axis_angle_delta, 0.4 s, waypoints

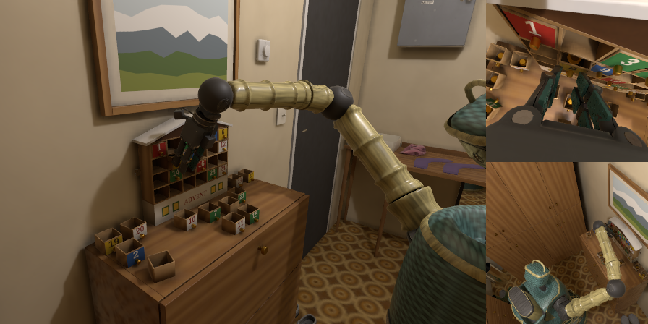R 785 -81 191, 48 -14 -87, -28 -96 0, 29. Camera 368 634 468, 30 -90 -32, -94 -33 3

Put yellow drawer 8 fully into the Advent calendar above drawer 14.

position: 1.7 -0.5 0.0
